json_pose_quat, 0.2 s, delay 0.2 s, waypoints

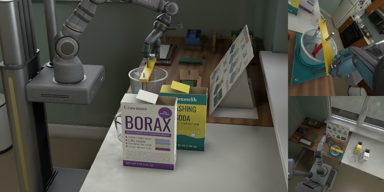R 427 47 174, 0 1 -100, -73 -69 -1, 24, tips 12 20 104, 18 56 105, 4 57 105. Base. Camera 692 -1731 821, -15 89 -42, 99 16 -1
{"arm": {"position": [0.427, 0.047, 0.174], "rotation": [0.004, -0.918, 0.395, -0.001], "gripper": 0.024, "thumb": [0.012, 0.020, 0.104], "index": [0.018, 0.056, 0.105], "middle": [0.004, 0.057, 0.105]}, "base": [0.000, 0.000, 0.000]}

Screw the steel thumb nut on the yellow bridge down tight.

{"arm": {"position": [0.427, 0.049, 0.175], "rotation": [0.000, -0.994, -0.107, -0.001], "gripper": 0.029, "thumb": [0.011, 0.019, 0.104], "index": [0.018, 0.059, 0.105], "middle": [0.004, 0.060, 0.105]}}
